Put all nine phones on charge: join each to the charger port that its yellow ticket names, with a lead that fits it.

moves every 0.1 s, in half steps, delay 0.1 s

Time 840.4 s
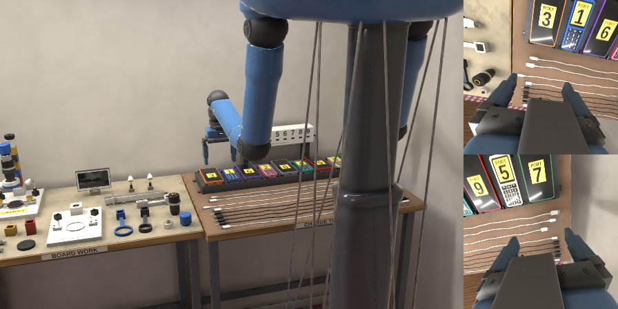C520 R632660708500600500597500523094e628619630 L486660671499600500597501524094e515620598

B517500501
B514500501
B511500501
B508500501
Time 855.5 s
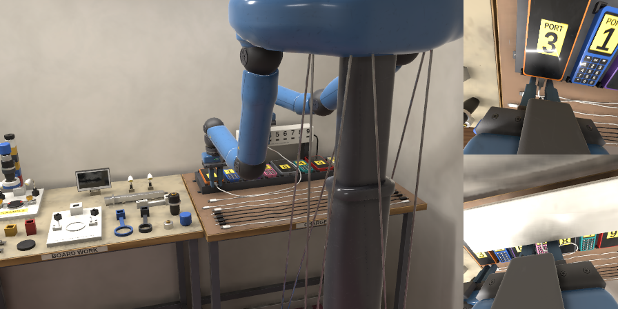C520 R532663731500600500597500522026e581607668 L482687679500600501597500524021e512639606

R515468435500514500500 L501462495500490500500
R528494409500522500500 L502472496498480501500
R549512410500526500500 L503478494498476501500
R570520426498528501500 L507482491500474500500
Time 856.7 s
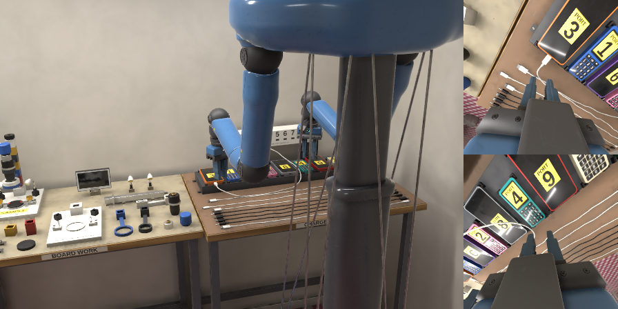C520 R581672703499600500594501467026e614638634 L488678672500600500573500569021e515640600

R595526467499526498500 L513502483500474500500
R588524464499524498500 L514502485500474500500
R571518467500520500500 L513502483499476498500
R552512474500514500500 L511504484499478498500
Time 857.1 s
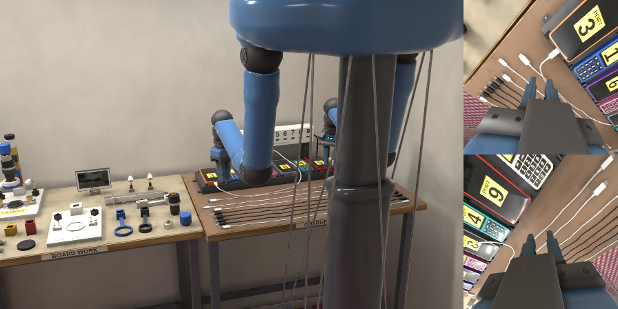C520 R600678695499600500587501451026e622641622 L491678668500600500558500581021e517641596

R527506486499508498500 L508502490500486500500
R508504498
hold
hold
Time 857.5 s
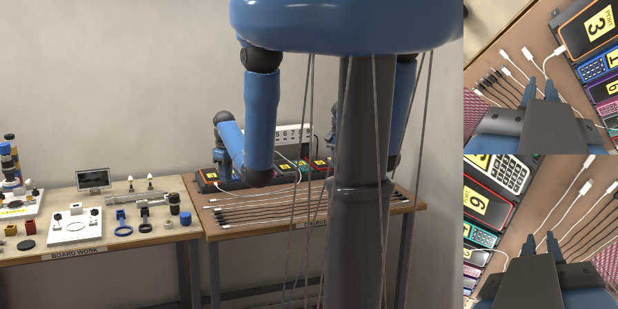C520 R603679694500600500585500447026e623641619 L492679667500600500553500585021e517641594

hold
hold
B500496500
B500486500
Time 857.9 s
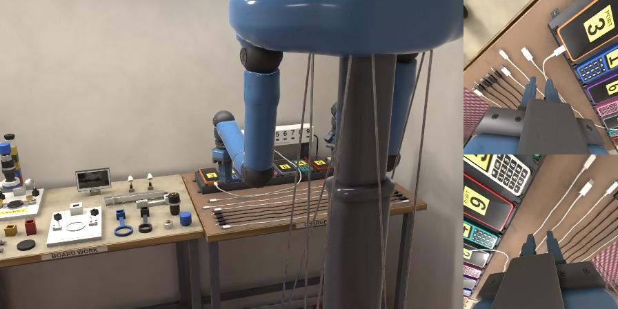C520 R603679694500600500585500448026e623641620 L492679667500600500553500585021e518641594

B500473500
B501461500
R511502503501500502500 B501454500
B500454500
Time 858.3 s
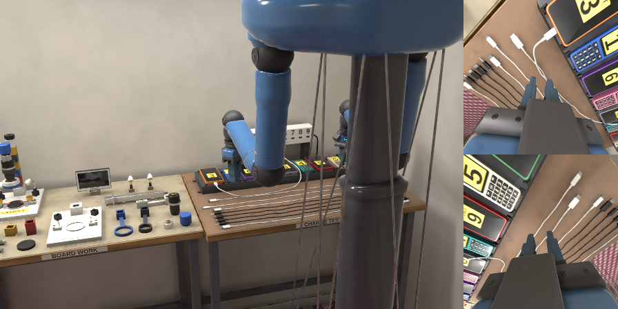C520 R618678698500600500585500448026e638641623 L507679671500600500553500585021e532641598

B500460500
B500470500
B500485500
L489504497
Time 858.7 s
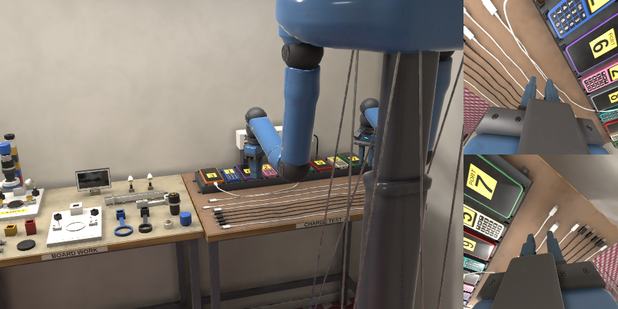C520 R633679701499600500585501448026e652641626 L522678674499600500553500585021e546641602

hold
hold
hold
hold
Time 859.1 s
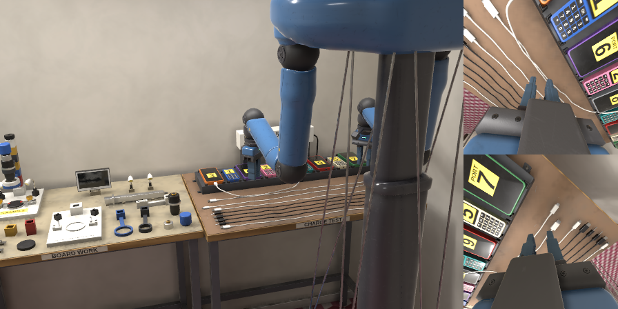C520 R630678701500600500585500448026e651641626 L519679674501600500553500585021e545641601

hold
R502500499
hold
hold
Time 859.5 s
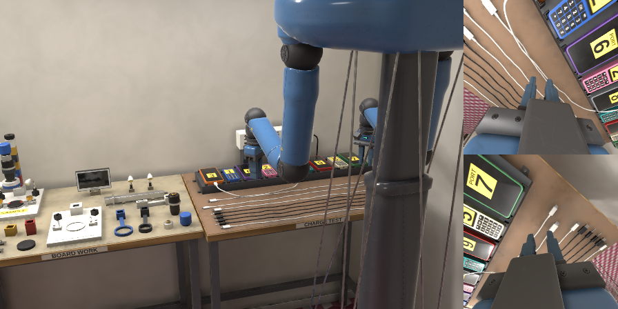C520 R632679701500600500585500448026e651641626 L520679674500600500553500585021e546641601

hold
R507502500500514500495 L478498494500486500505
R513504502500528500500 L455498487500472500500
R513504502500534500500 L444498484500468500500
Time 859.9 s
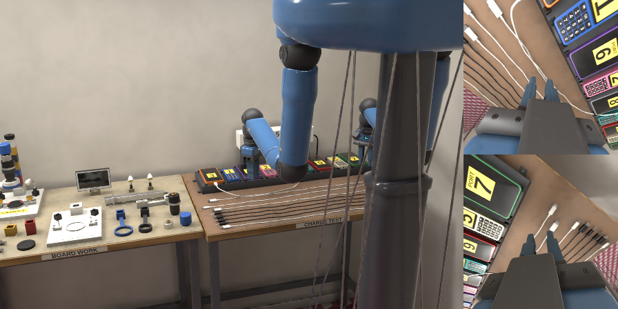C520 R632679701500600500579500439026e651641626 L515679673500600500544500590021e545641602

R513504502500534500500 L443500482500468500500
R512504500500534500500 L441500483500466500500
R512502500500532500500 L442500485500466500500
R513502502500532500500 L444500484499466503500
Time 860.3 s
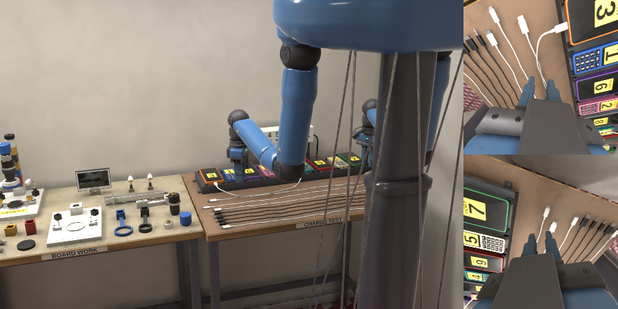C520 R635680701500600500561500421021e652641625 L502679669501600500520500598026e542641603

R513504502500534500500 L444500484499466503500
R514506501499534498500 L444502484500466500500
R514504501499532498500 L444504484500468500500
R513502502500532500500 L443506482500468500500
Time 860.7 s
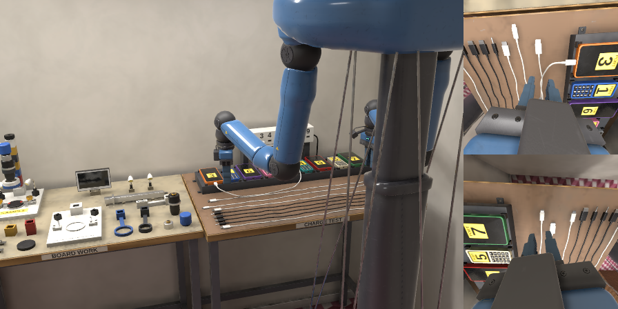C520 R638681702500600500539500408021e652641625 L490679666500600500494500600026e538640606

R513504502500532500500 L444508484500468500500
R523508503500522500500 L452514486501478502500
R529508506500510500500 L463520489499490503500
R521506504500504500500 L480514493
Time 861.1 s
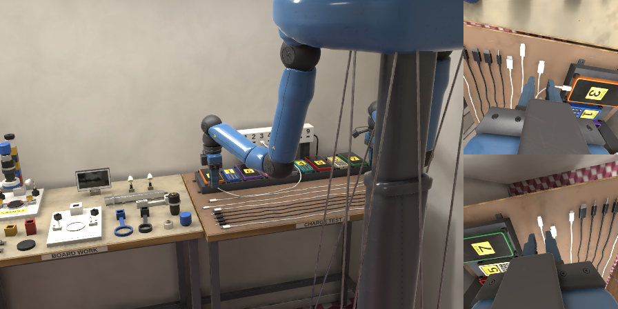C520 R643682702500600500523500403021e652641625 L479682663500600500478500597026e535639607

hold
hold
hold
hold
R494522497 L509522495
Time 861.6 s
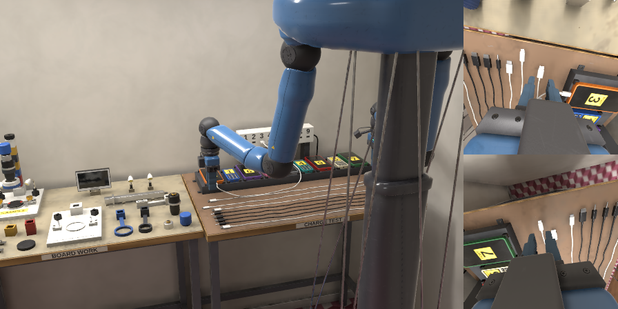C520 R644683703500600500523500403021e652641625 L479683663500600500478500597026e534639607

R488544495502500499500 L514542492499500498500
R491548496 L510546494
R497542499 L505540497
R500534500 L502534499
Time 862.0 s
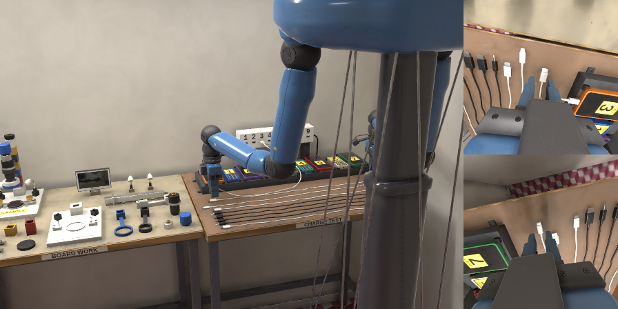C520 R642692702501600500523500403021e652641623 L481692661501600499478501597026e536640605

R500526500 L500528500
R500518500 L500518500
R500514500 L500514500
hold
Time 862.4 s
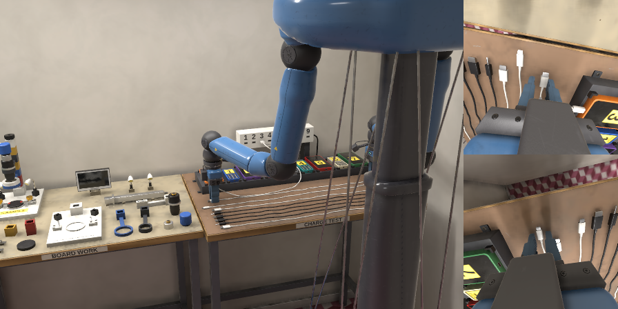C520 R642697702500600500523500403021e652641623 L481696662500600500478500597026e537640605

R498502501
L499514498499500498500
hold
hold
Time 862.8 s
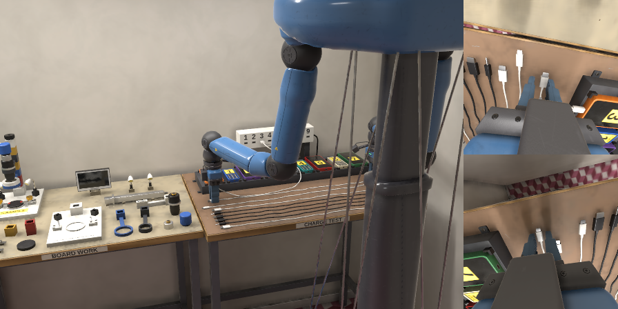C520 R642697702500600500523500403021e653641623 L481696662500600501478499597026e537640605

hold
R497500502
hold
hold
R497500502500500500479
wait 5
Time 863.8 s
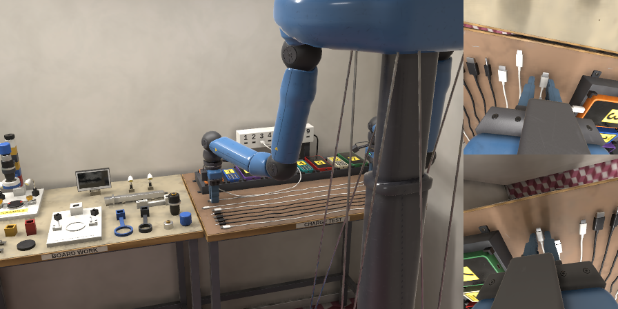C520 R642697702500600501523500403011e652641623 L481696662500600501478499597026e537640605

hold
hold
hold
hold
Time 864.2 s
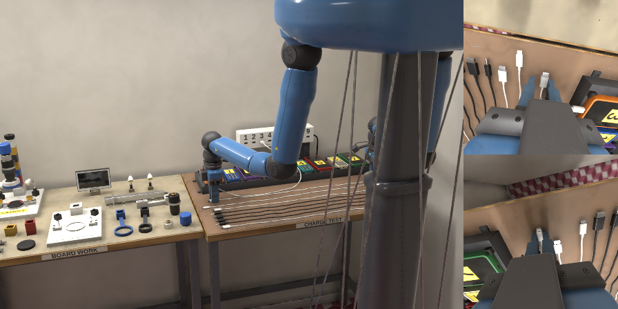C520 R642697702500600501523500403011e652641623 L480696662500600501478499597026e537640605

hold
hold
L499484498
L498456497
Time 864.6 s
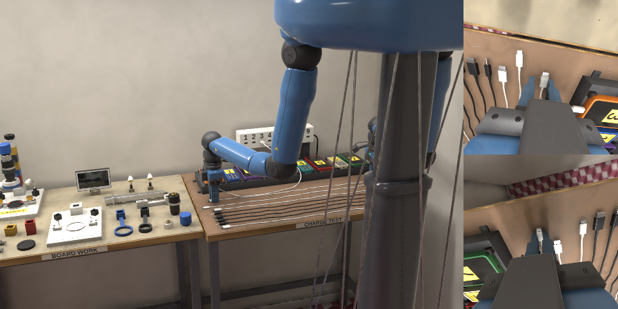C520 R642697702500600500523500403011e652641623 L481694661500600500478500597026e537640605

L489442497497500499500
L487450494
L490470494
hold
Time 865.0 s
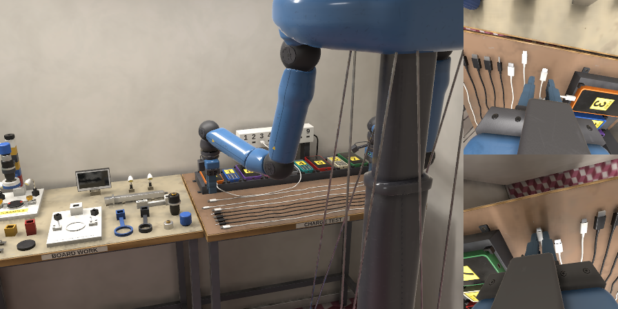C520 R642697702500600500523500403011e652641623 L478685661500600499478501597026e535640606

hold
hold
L510520506500496500500
L517540509500492500500
L512544505
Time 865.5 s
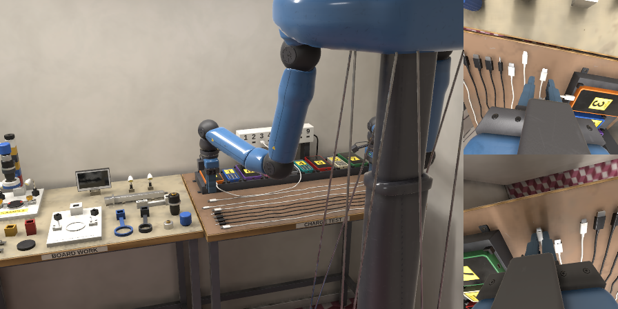C520 R642697702500600500523500403011e652641623 L480688661501600499476501597026e536640606

L504538502
L500530500
L500524500
L500518500
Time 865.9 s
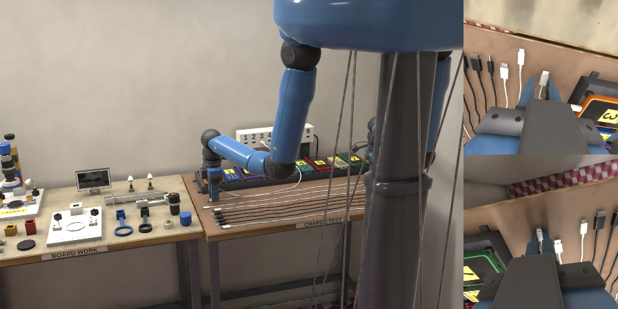C520 R642697702500600500523500403011e652641623 L480695662501600499474501597026e536640605

L502514499
L501514497500500500500
hold
hold
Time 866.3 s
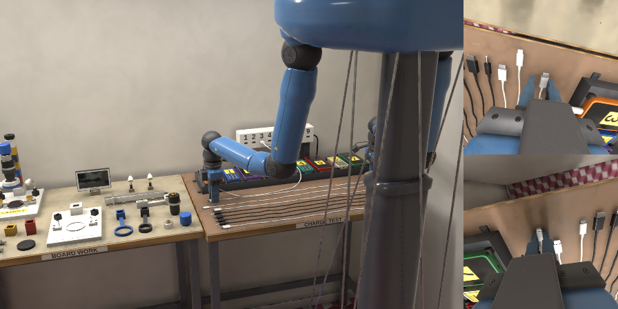C520 R642697702500600501523500403011e652641623 L480696662499600500474499597026e536640605

L499486498
L498458497
L489442497499500498500
L485448495
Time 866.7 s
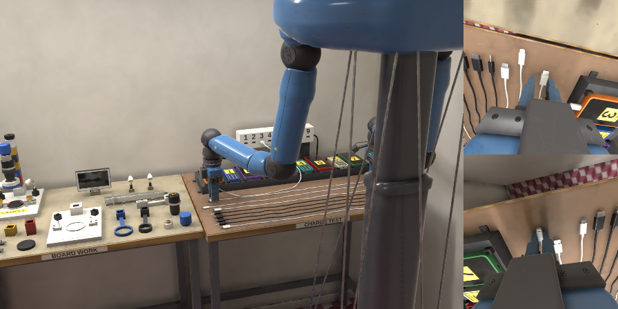C520 R642697702501600500523500403011e652641623 L480690661500600500474500597026e536640606

L491470496
hold
hold
hold
